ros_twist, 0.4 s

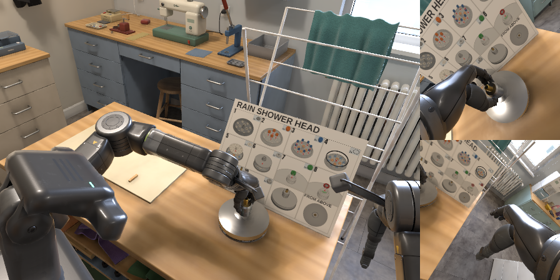R 557 -277 255, 0 0 -100, 97 24 0, 96, tips 15 -12 123, 21 106 124, 4 106 125, -13 107 122, -28 104 102. L 573 46 77, 0 1 -100, -100 -8 0, 31, tips 15 -24 124, 24 -71 126, 6 -69 125, -10 -40 64, -21 -39 58. Base. Camera 61 -323 748, 57 58 -58, 73 -68 3

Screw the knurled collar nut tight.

right_twist: {linear: {x: 0.000, y: 0.000, z: 0.000}, angular: {x: 0.00, y: 0.00, z: 0.00}}
right_gripper: {position: 0.096}
right_thumb: {thumb_x: 0.000, thumb_y: 0.000, thumb_z: 0.000}
right_index: {index_x: 0.000, index_y: 0.000, index_z: 0.000}
right_middle: {middle_x: 0.000, middle_y: 0.000, middle_z: 0.000}
right_ring: {ring_x: 0.000, ring_y: 0.000, ring_z: 0.000}
right_little: {little_x: 0.000, little_y: 0.000, little_z: 0.000}
left_twist: {linear: {x: 0.000, y: -0.001, z: -0.001}, angular: {x: 0.01, y: -0.01, z: -1.72}}
left_gripper: {position: 0.016}
left_thumb: {thumb_x: 0.001, thumb_y: -0.008, thumb_z: -0.001}
left_index: {index_x: -0.001, index_y: 0.006, index_z: 0.000}
left_middle: {middle_x: 0.000, middle_y: 0.008, middle_z: -0.001}
left_ring: {ring_x: 0.000, ring_y: 0.000, ring_z: -0.008}
left_little: {little_x: 0.001, little_y: 0.000, little_z: -0.007}
cmd_vel: {linear: {x: 0.000, y: 0.000}, angular: {z: 0.000}}
